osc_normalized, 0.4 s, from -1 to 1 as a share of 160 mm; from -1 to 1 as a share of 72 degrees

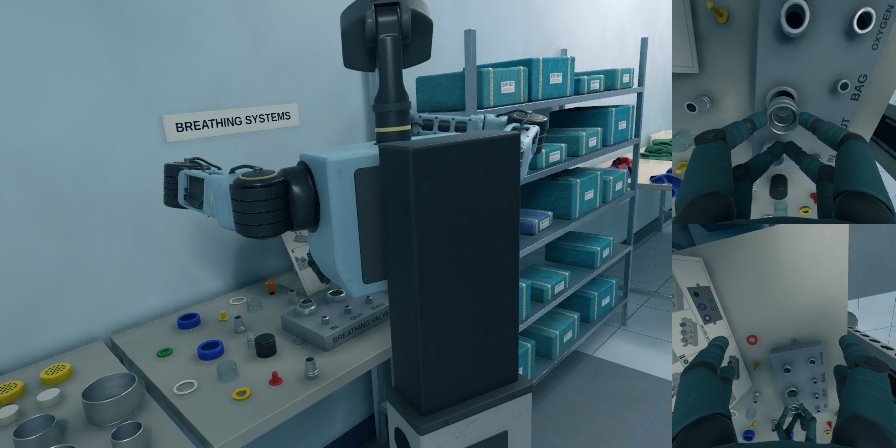R 434 -243 235, 0 0 -100, -99 -13 0, 112, tips 19 -66 131, 19 66 131, -19 66 131, -19 -66 131. L 364 25 111, 0 0 -100, -90 -43 0, 29, tips 19 21 130, 19 -24 130, -19 -5 130, -19 7 130. Base. Camera -654 401 525, 90 -36 -25, -39 -92 -9

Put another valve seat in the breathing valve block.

[0.000, 0.000, 0.000, 0.000, 0.000, 0.000, -1.00, 0.000, 0.000, 0.000, 0.000, 0.000, 0.000, 0.000, 0.000, 0.000, 0.000, 0.000, 0.000, 0.010, -0.003, -0.121, 0.000, 0.000, 0.000, 0.76, 0.000, 0.000, 0.000, 0.000, 0.000, 0.000, 0.000, 0.000, 0.000, 0.000, 0.000, 0.000, 0.000, 0.000, 0.000]
